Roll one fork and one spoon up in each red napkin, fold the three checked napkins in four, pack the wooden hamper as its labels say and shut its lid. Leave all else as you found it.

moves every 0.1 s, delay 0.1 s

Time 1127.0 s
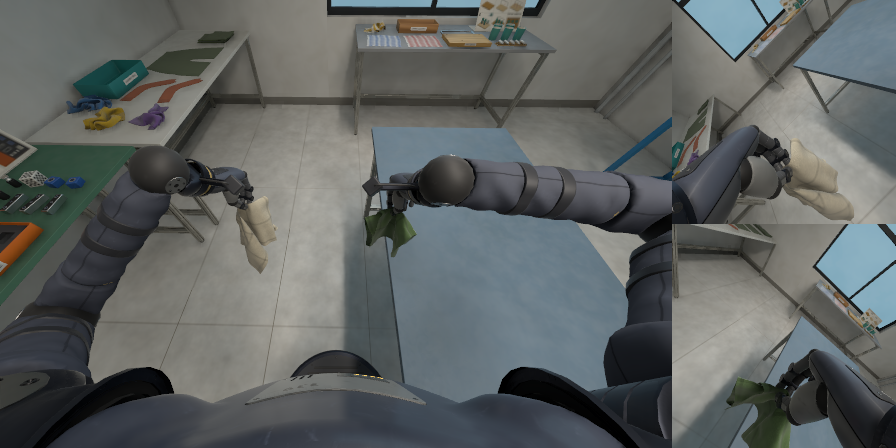C555 R540605336500600500497500600000t516543622i520557625m504556624r487553621l472555609e620557293 L448605341500600500477500403000t515455622i521442625m504446624r488449622l472446609e390598272 E500554

hold
hold
hold
hold
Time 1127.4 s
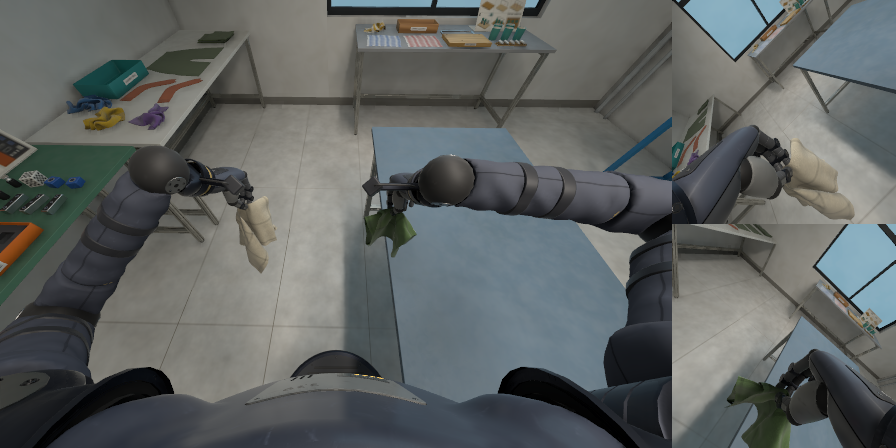C555 R540605336500600500497500600000t516543622i520557625m504556624r487553621l472555609e620557293 L448605341500600500477500403000t515455622i521442625m504446624r488449622l472446609e390598272 E500554

hold
hold
B500500499
B500500496
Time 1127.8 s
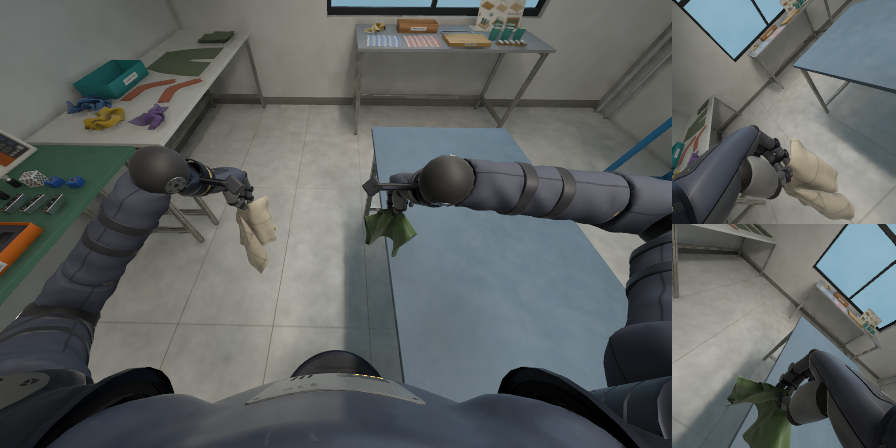C555 R540605336500600500497500600000t516543622i520557625m504556624r487553621l472555609e620557293 L448605341500600500477500403000t515455622i521442625m504446624r488449622l472446609e390598272 E500554

B500500490
B501500484
B502500478
B502500473
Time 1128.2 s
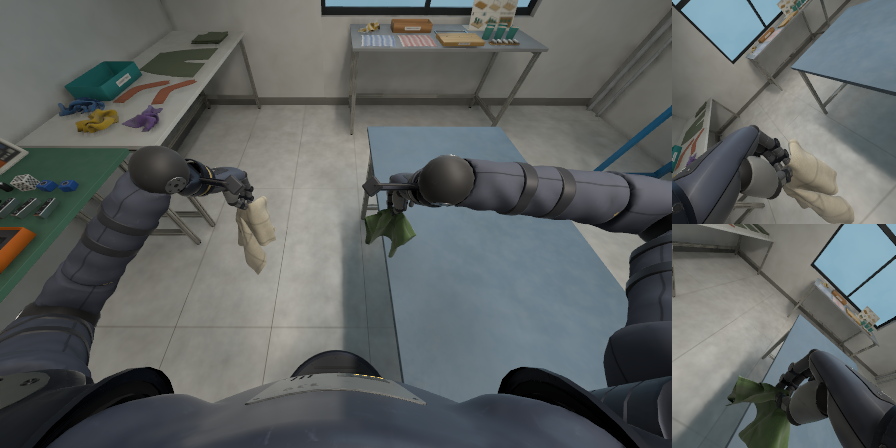C555 R540605336500600500497500600000t516543622i520557625m504556624r487553621l472555609e620557293 L448605341500600500477500403000t515455622i521442625m504446624r488449622l472446609e390598273 E500554

R501500500 L501500501 B501500467
B502500462
B502500457
R501500500 B503500452
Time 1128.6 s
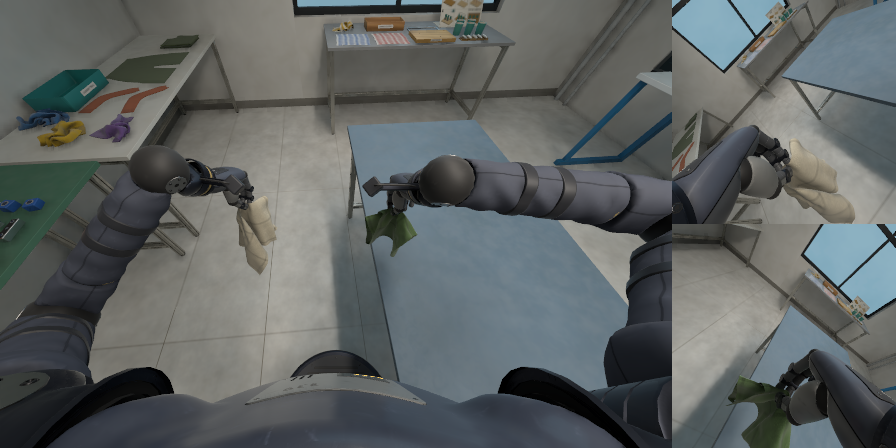C555 R540605336500600500497500600000t516543622i520557625m504556624r487553621l472555609e620557293 L448605341500600500477500403000t515455622i521442625m504446624r488449622l472446609e390598272 E500554

L501500500 B503500447
R501500500 B503500443
B503500439
B504500435
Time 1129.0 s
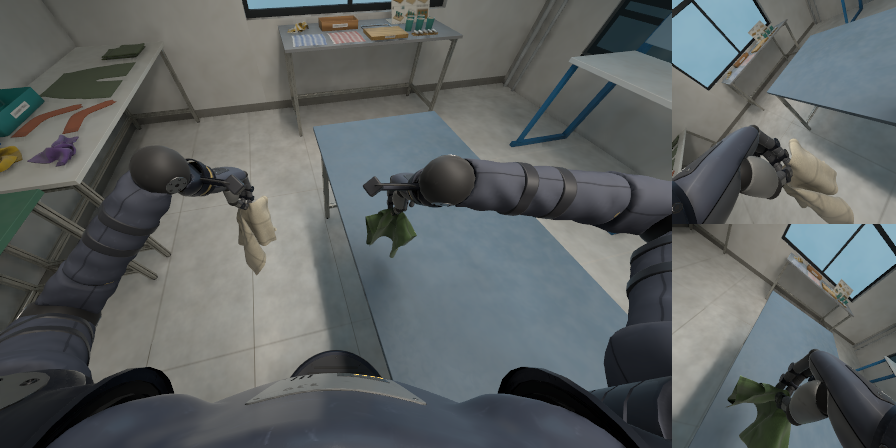C555 R540605336500600500497500600000t516543622i520557625m504556624r487553621l472555609e620557292 L448605341500600500477500403000t515455622i521442625m504446624r488449622l472446609e390598272 E500554

B504500430
L501500500 B504500427
R501500500 B504500424
Rt501509497 L501499500 B504500422
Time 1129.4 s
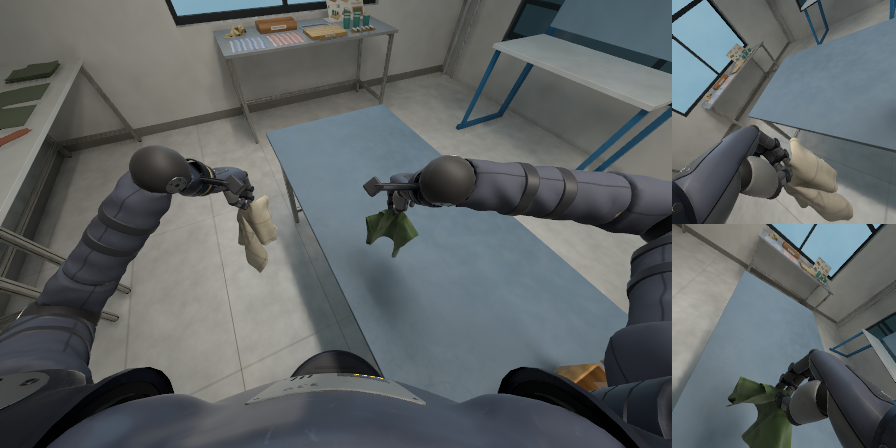C555 R540605336500600500497500600000t516543622i520557625m504556624r487553621l472555609e620557292 L448605341500600500477500403000t515455622i521442625m504446624r488449622l472446609e390598273 E500554

B504500419
B504500417
B505500415
Ri500491497r500499500l500499500 B505500414
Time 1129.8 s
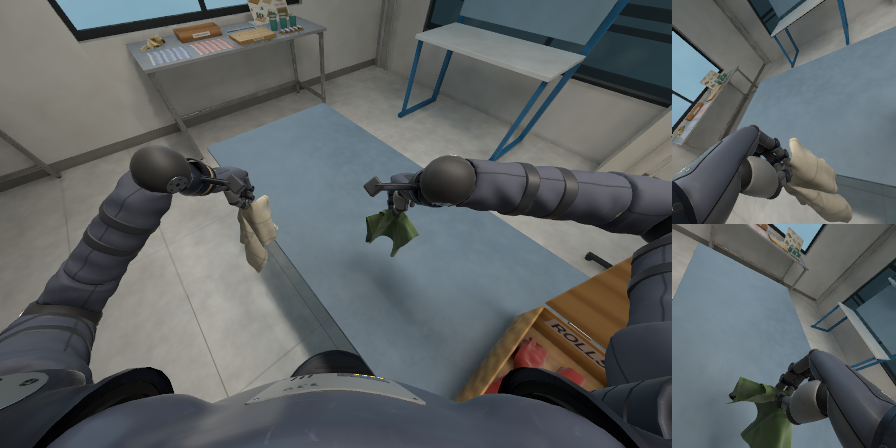C555 R540605336500600500497500600000t515543622i521557625m504556624r487553621l472555609e623557289 L449605342500600500477500403000t515455622i521442625m504446624r488449622l472446609e392598277 E500554

B505500413
Rt501509496 B505499413
Rt501510496 B505499412
B505499412
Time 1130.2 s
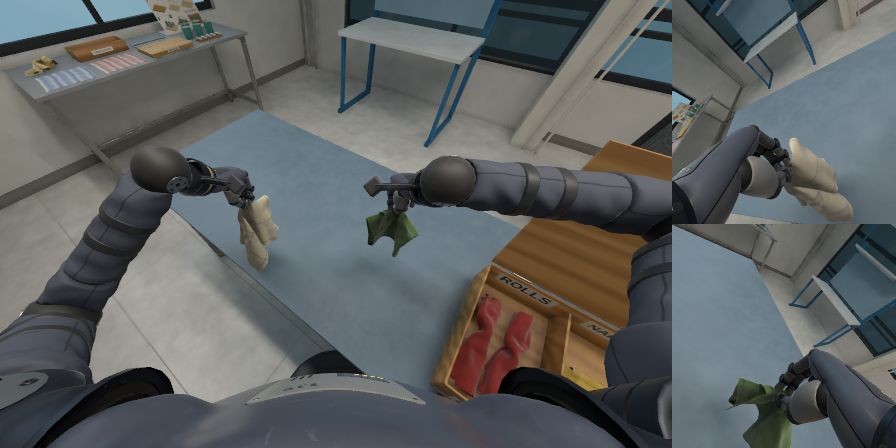C555 R540605336500600500497500600000t516543622i521557625m504556624r487552621l472554609e620557292 L449605342500600500477500403000t515455622i521443625m504446624r488449622l472446609e390598273 E500554

B504499413
B504499415
B505499417
B505499418
